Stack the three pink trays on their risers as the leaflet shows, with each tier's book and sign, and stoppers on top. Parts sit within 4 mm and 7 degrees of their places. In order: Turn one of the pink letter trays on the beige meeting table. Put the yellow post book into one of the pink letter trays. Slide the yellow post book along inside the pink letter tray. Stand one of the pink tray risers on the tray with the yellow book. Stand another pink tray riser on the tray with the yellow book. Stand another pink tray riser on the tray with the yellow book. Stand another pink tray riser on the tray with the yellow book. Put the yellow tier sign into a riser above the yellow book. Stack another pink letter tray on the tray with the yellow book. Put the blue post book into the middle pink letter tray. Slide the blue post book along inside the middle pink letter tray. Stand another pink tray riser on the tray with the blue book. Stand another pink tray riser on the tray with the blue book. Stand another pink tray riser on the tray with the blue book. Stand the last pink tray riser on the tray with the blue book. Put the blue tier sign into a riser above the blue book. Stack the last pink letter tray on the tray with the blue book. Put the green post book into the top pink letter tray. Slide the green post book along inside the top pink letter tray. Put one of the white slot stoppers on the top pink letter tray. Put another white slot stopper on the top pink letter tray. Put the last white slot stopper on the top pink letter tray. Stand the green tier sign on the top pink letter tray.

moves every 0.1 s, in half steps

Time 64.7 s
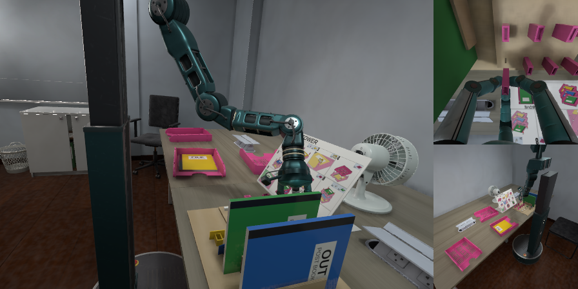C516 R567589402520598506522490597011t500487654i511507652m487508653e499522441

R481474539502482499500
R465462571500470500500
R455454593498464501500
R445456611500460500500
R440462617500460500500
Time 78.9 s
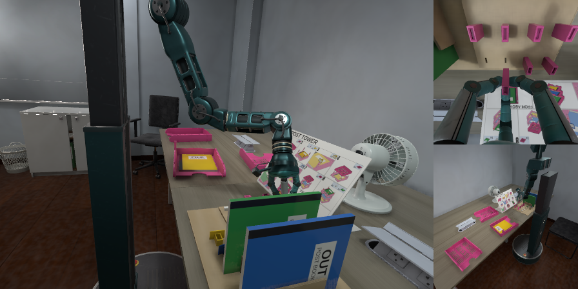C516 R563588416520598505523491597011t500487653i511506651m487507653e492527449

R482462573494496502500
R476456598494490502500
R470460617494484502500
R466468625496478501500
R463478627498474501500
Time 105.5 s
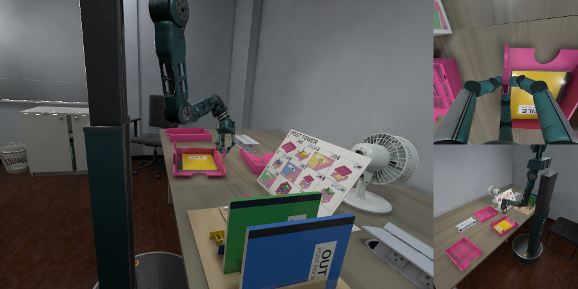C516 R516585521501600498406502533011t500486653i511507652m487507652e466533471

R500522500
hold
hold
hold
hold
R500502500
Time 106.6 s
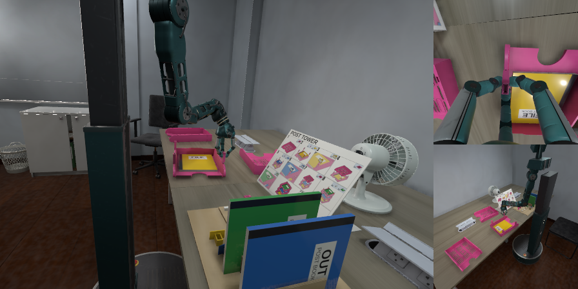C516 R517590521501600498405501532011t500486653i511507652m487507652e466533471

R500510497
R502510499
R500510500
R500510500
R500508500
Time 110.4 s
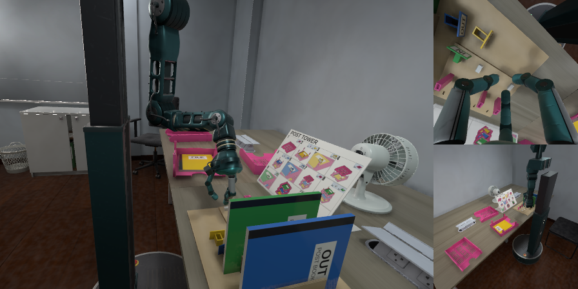C516 R512591412498600503463497593029t500477652i520511653m480511652e452534463

R482522386495522496500
R489526411493516498500
R493532448494508499500
R499534478
R500524497497502500500
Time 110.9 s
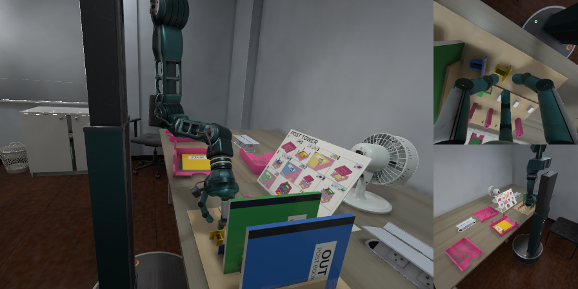C516 R509598393500600501475499597029t500477652i520511653m480511652e460534458

hold
hold
hold
hold
R499510506
R498520511
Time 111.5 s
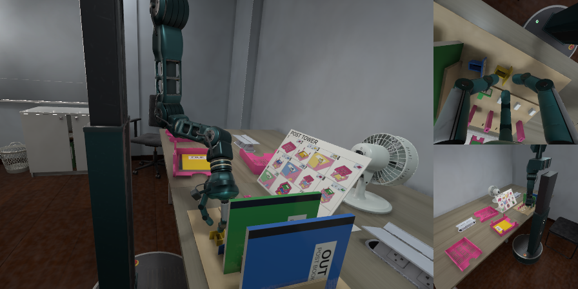C516 R510600393500600500476500597029t500477652i520511653m480511652e460534458

R497526512
R499524508
R500522503
R498518501
R500510500
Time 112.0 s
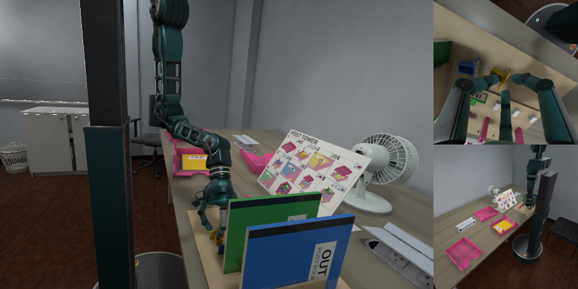C516 R509606395500600500475500597029t500477652i520511653m480511652e460534458

R500504500
hold
hold
R500500500
R500502500
hold
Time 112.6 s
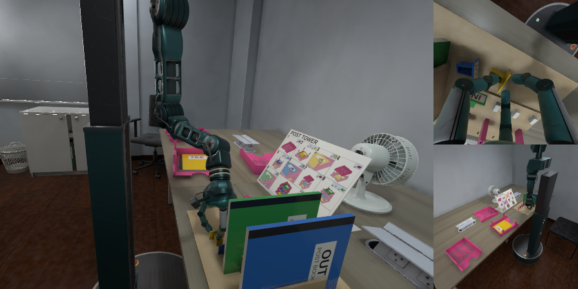C516 R509607395500600500475500597029t500477652i520511653m480511652e460534458

hold
hold
R500502500
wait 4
R500502500t500500501
hold
R500502500t500499501
hold
hold
R497502510
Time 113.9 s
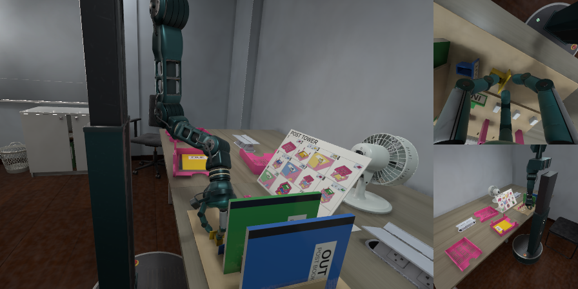C516 R509607395500600499475501597029t500477653i520511653m480511652e460534458

R494502519
R492502526
R494498525
R496486518t500501499
R499472508
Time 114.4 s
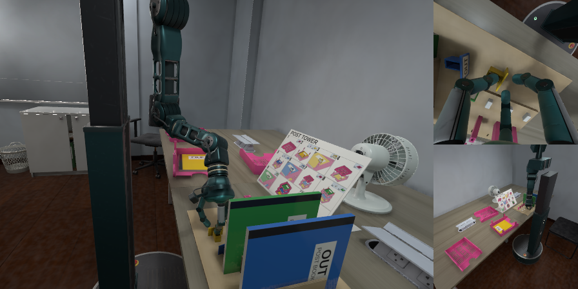C516 R508605400500600499475501597030t500476653i520511653m480511652e457534461

R504466489
R507470472
R510478463
R508486467
R504494479
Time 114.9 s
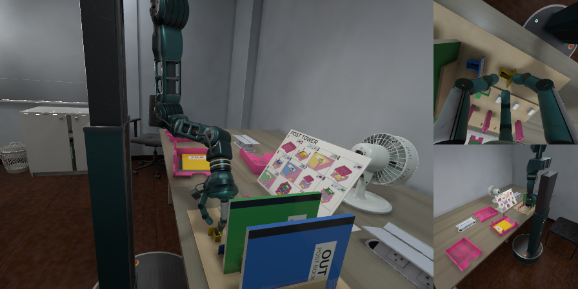C516 R510599393500600500476500597029t500476652i520511653m480511652e459534459

hold
hold
hold
hold
R502516496
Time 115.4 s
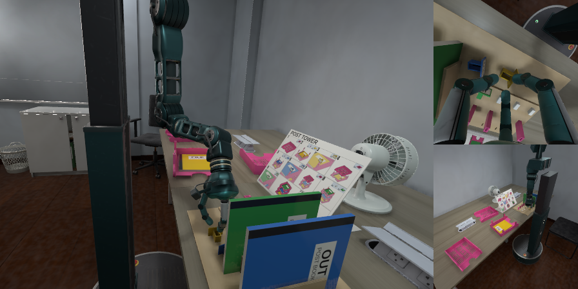C516 R510599393500600500475500597029t500476652i520511653m480511652e460534458

R502530493
R501536492
R501532494
R500528497
R500524500
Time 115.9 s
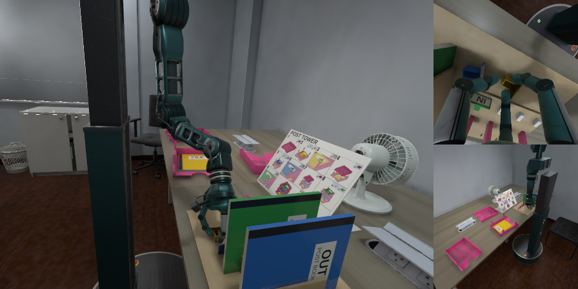C516 R510608392500600500475500597029t500476652i520511653m480511652e462534456

R500514500
hold
hold
hold
Rt500511500i489494498m511494498
Ri488493496m512493497
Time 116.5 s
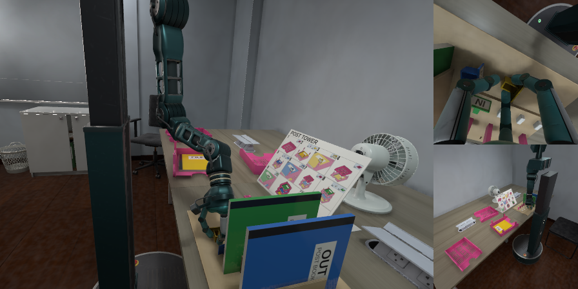C516 R510609392500600500475500597020t500482653i516509652m484509652e462534456

Rt500509500i488493496m512493496
Ri486492494m514492494
Rt500504499i486492493
Rt500506499
Rt500508498
Rt500509497
Rt500509496
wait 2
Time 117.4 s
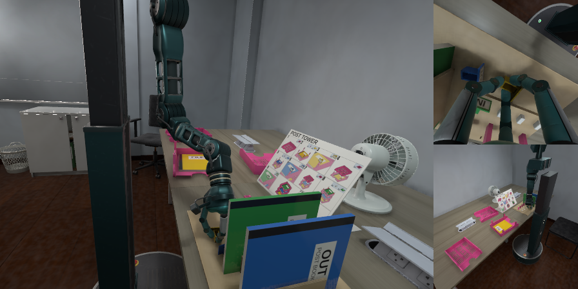C516 R510609391500600500475500597015t500487654i515509653m485508653e462534456

R500486500
R502468506502502499500
R512454526509518486500
R523454555519536471500
R539460583530554460500
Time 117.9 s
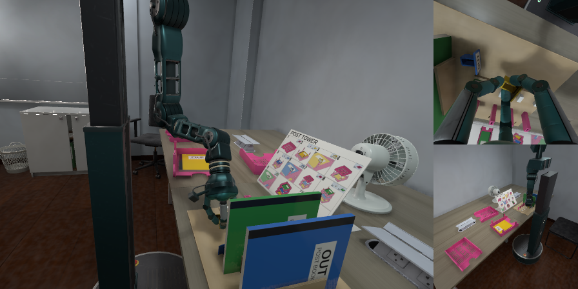C516 R514600399514599507492494600015t500487654i515509653m485509653e459534459

R552468603538566454500
R556470613547570455500
R558466614553570458500
R555458614558572464500
R548452614563574471500
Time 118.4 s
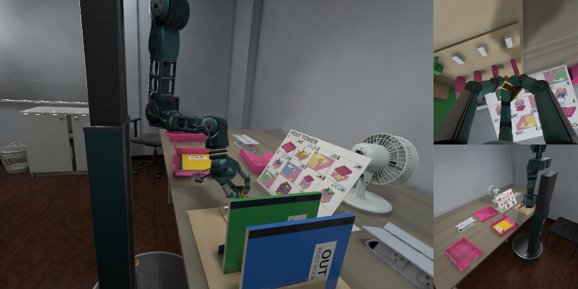C516 R529590428558579522541449576015t500487654i515509653m485509653e449533466

R539450613566574481500
R532454611568574491500
R524462606566570505500
R516470602562566516500
R512480596552562523500
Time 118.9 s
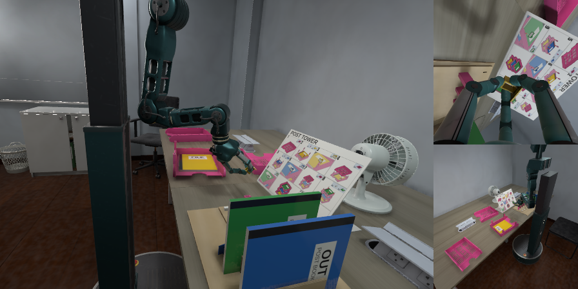C516 R536580455571568518568427504015t500487654i515509653m485509653e443532464

R506488595547558530500
R499496596539554533500
R493500598533552538500
R485500601525550541500
R480500604521550542500
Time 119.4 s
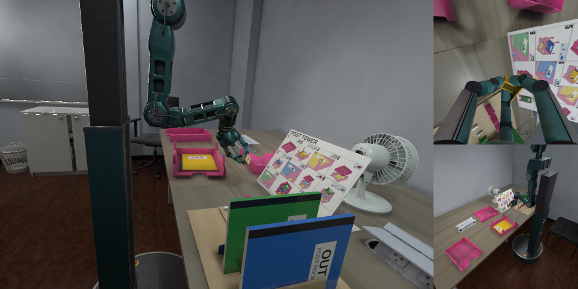C516 R533579479554584508575456451015t500487654i515509653m485509653e450533458

R474498606517552542500
R467494607514554542500
R462488610511556542500
R458486611511560542500
R458484611511564542500
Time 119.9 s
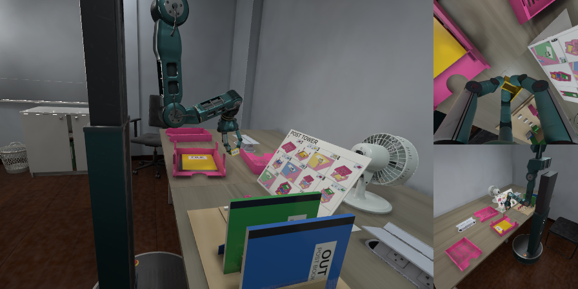C516 R523577506521598497550486415015t500487654i515509653m485509653e462534461

R459486603511564539500
R467496587511558532500
R476508565512546523500
R489522536510528513500
R497530512
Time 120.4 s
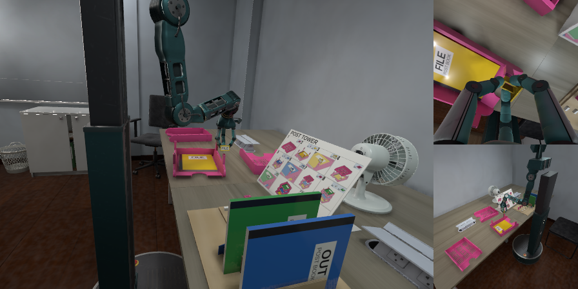C516 R516579522499600500515500401015t500487654i515509653m485509653e468533465

R501522502
hold
R501502502
hold
R500500500
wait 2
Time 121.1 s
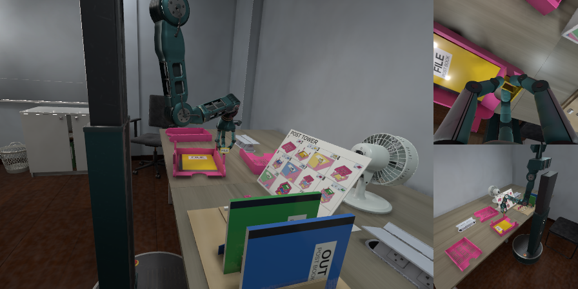C516 R516581522499600501515501401015t500487654i515509653m485509653e467533465

hold
R500502500498500501500
R500506497497498502500
R500510497494498502500
R502512499
R500512500
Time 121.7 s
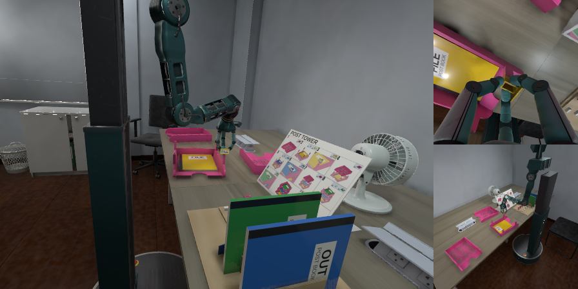C516 R516583522498600498516498401015t500487654i515509653m485509653e468533466

R500512500
R500512500
R500512500
R500500500
Rt500499499
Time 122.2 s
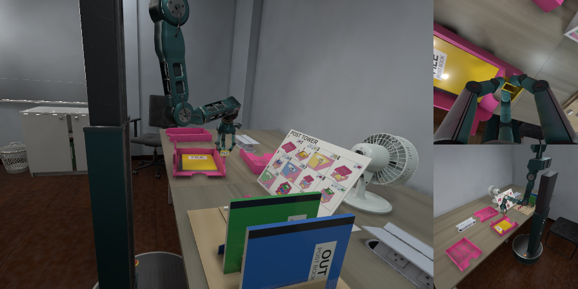C516 R516584522498600498516498401014t500488653i515508653m485509653e468533466

hold
hold
Rt500501498
Rt500503499
Rt500504499
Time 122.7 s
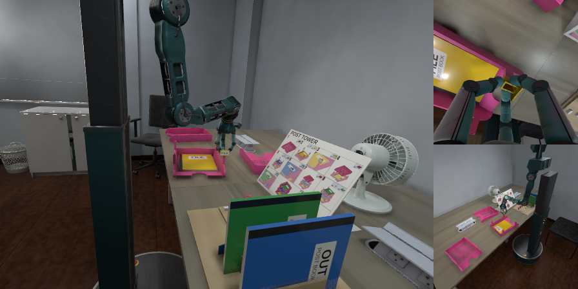C516 R516584522498600498516498401015t500486652i515508653m485508653e468533466

R500496500
R500490500
R499484498t500501500
R499484498503498500500t500502500
R499490498t500503500
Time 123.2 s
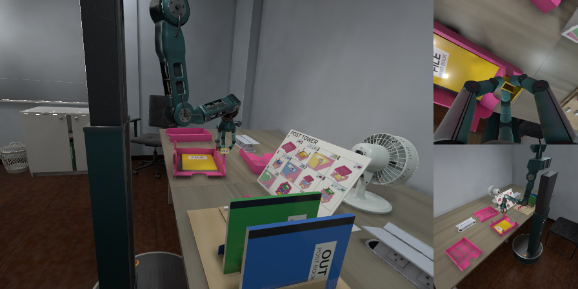C516 R516582522498600499517499401015t500487653i515508653m485508653e468533466

R500496500500500500500t500504499
Rt500505498
Rt500505497
hold
hold
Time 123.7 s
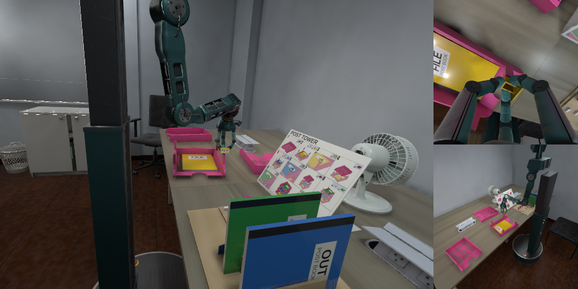C516 R516581522498600499517499401014t500488653i515508653m485509653e468533466

hold
hold
R498504501499502498500
R498508501
R498510501497502500500
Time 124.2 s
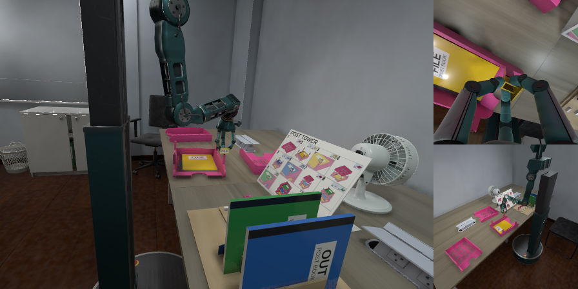C516 R516582522499600498516498401014t500488653i515508653m485509653e468533466

R500508500
R500508500
R500508500
R500510500
R500510500
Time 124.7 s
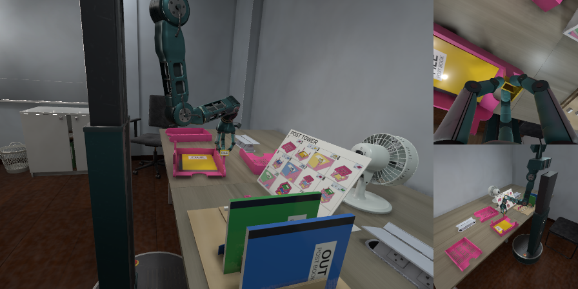C516 R516584522499600497515497401014t500488653i515508653m485509653e468533466

R500512500
R500500500
hold
hold
hold
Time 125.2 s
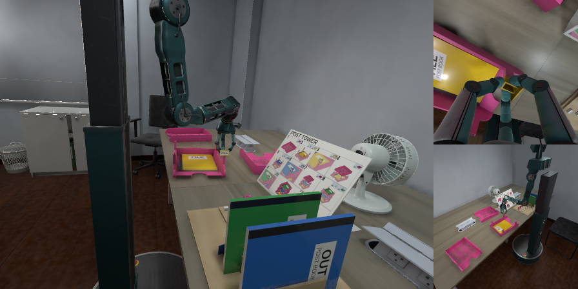C516 R516584522499600497515497401014t500488652i514508652m485509653e468533466

hold
hold
R499492498
R500486500
R500484500
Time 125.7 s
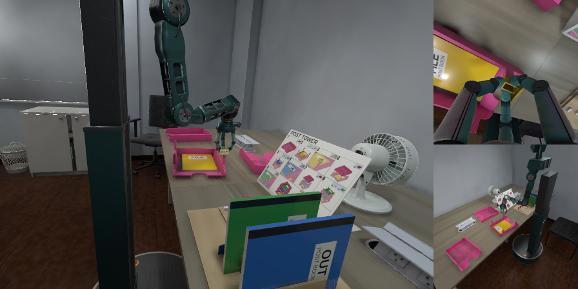C516 R516583522499600497515497401014t500488652i514508652m485509653e468533466

R501486502
hold
hold
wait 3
R500500500498500501500
R503504500496500505500
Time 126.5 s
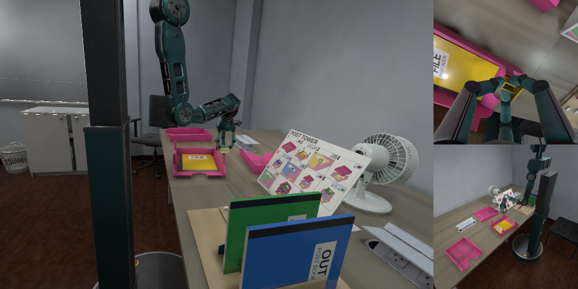C516 R516581522499600497515497401014t500488652i514508652m485509653e468533466

R503508500496498508500
R503508500496498505500
R500508500
R500508500
R499508498
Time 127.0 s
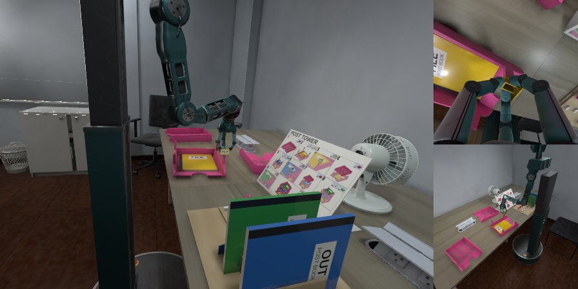C516 R517583522495600494516495401014t500488652i514508652m485509653e471533468

R499510498
R500512500
R500512500
R500498500t500500501
hold
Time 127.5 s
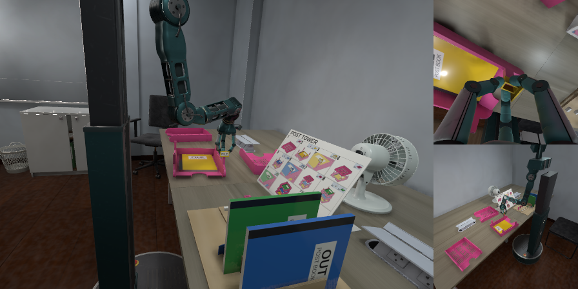C516 R516585522495600494516495401014t500487653i514508652m485509653e470533468

Rt500501500
Rt500502498
Rt500504497
Rt500504496
hold
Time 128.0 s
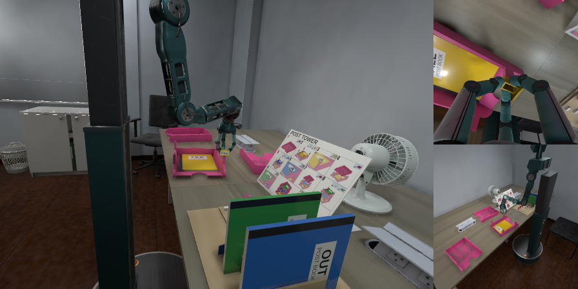C516 R517584522495600494516495401014t500487652i514508652m485509653e470533468

R500498500
R500492500
R500486500
R500484500
R500488500
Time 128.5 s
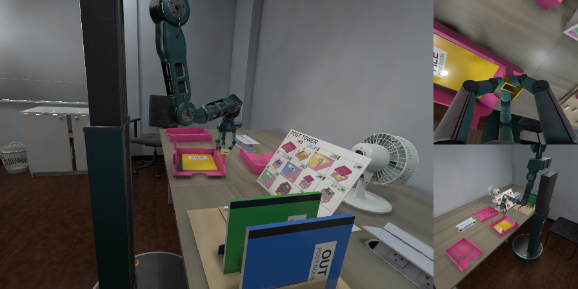C516 R516582522495600494516495401014t500487651i514508652m485509653e471533468

hold
hold
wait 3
R500502500497502500500
R500504503493500500500
R501506504491500502500
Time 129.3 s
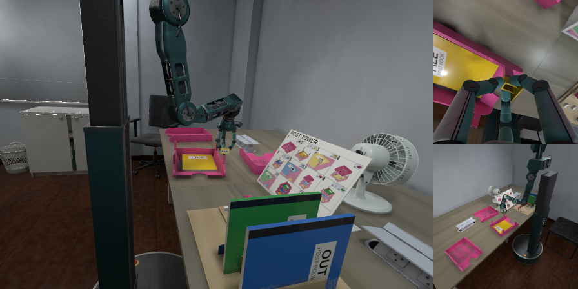C516 R516582522495600492516493402014t500487651i514508652m485509653e471533468

R501508504
R500510500
R499510498
R499508498
R500508500
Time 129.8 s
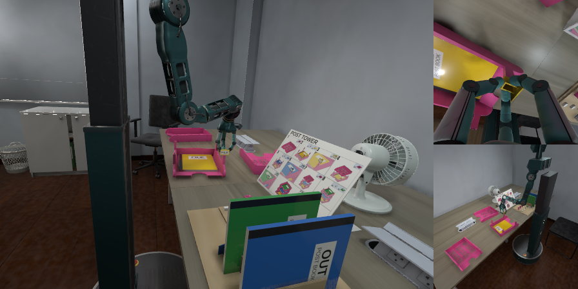C516 R517584523495599490516491402014t500487651i514508652m485509653e472532469

R500510500
R500512500
R500512500
R500512500
R500512500
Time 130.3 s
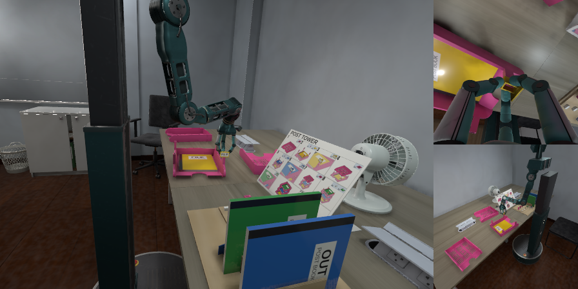C516 R517587523495599490516491402014t500487651i514508652m485509653e472532469

R500512500
R500510500
R500510500
R500512500
R500512500
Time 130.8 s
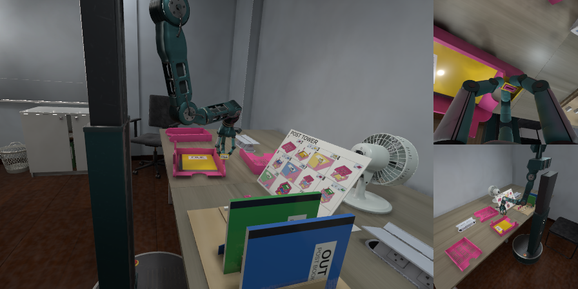C516 R516590523494599490516491402014t500487651i514508652m485509653e472532469

R500510500
R500510500
R500512500
R500512500
R500510500
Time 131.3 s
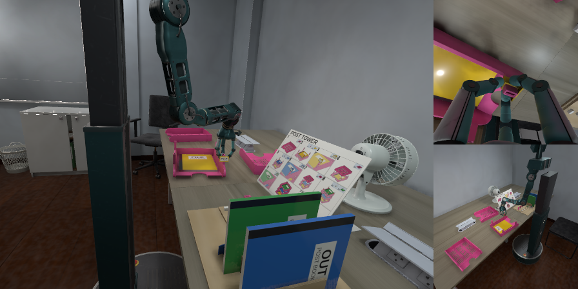C516 R516593523495599490516491402014t500487651i514508652m485509653e472532469

R500510500
R500512500
R500512500
R500512500
R500512500
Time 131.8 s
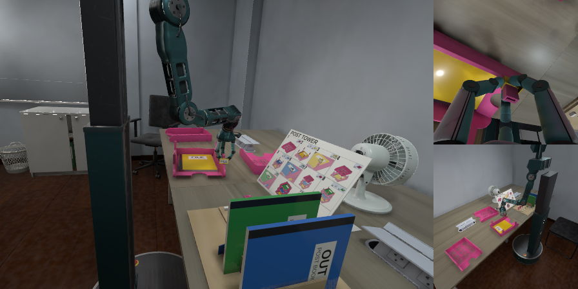C516 R517596523495599490516491402014t500487651i514508652m485509653e472532469

R500508500
R500504500
hold
R500500500
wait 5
Rt500499501i491495495m510494495
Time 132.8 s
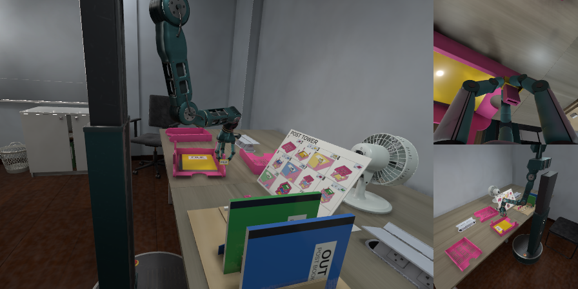C516 R517597523495599490516491402014t500487651i514508652m485509653e472532469

Rt500487500i508505500m491505500
Rt500490498i508504499m493504499
Rt500489498i507504498m493504498
Rt500498500i504502500m496502499
Rt500501502i500500501m500500501
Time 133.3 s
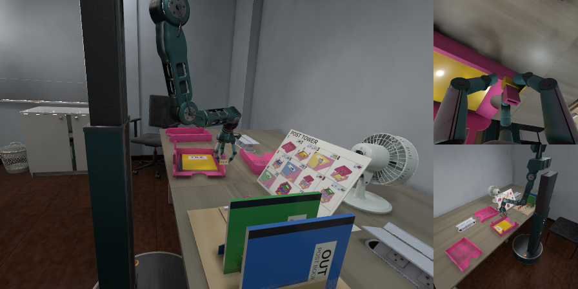C516 R517597523495599490516491402034t500475650i522513651m478513652e472532469

Rt500502502m501499501
hold
Rt500500501
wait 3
R500480500t500497500i502501500m498501500
R500458500t500495500i504502500m496502500
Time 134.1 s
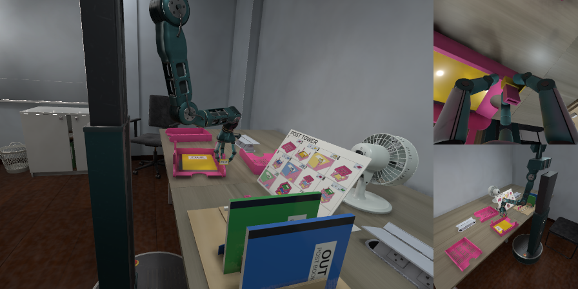C516 R517596523495599490516491402032t500476653i521512652m479512653e472532469

R504440502502496499500
R509432508504486495500
R529434526509464488500
R547442543514440479500
R565450557519422471500
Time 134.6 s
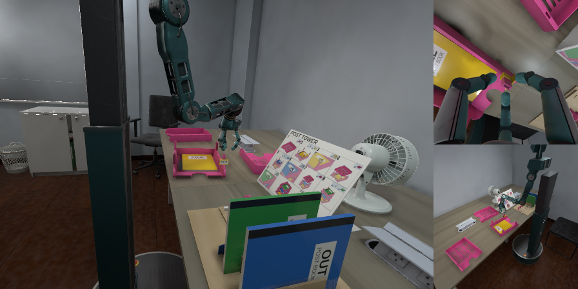C516 R522580527505600496538495408040t500472653i525514652m475514653e476531472

R571458565521414464500
R575462567523412463500
R572464563520410463500
R571462562520412463500
R567462560519416466500
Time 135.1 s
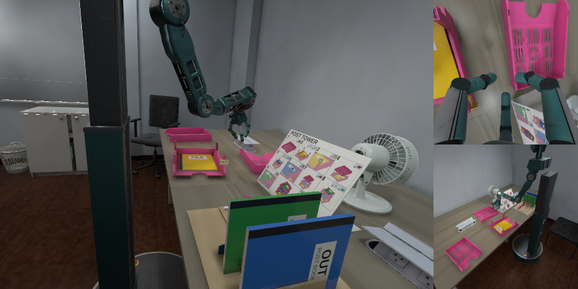C516 R541570544528592528590485459040t500472653i525514652m475514653e489525482

R558468551516426471500
R547478543513442478500
R532500533508464487500
R522518526504482492500
R509518516
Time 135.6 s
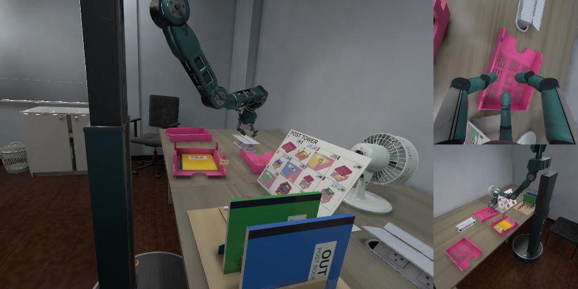C516 R552567555526584548596472498040t500472653i525514652m475514653e501517489

hold
hold
hold
hold
R500508500e501508502
R500522500e501520502
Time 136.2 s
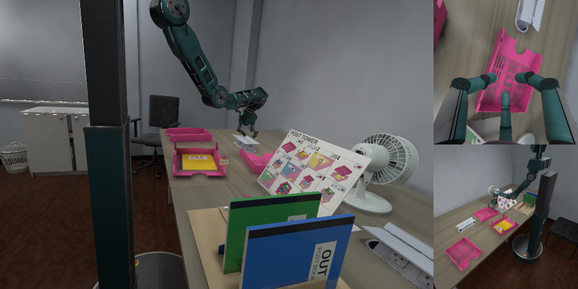C516 R552568556526583549596471499040t500472653i525514652m475514653e501517489

R500538500e501534502
R500550500e500540500
R500550500e500542500
R500546500e501542502
R500540500e501542502
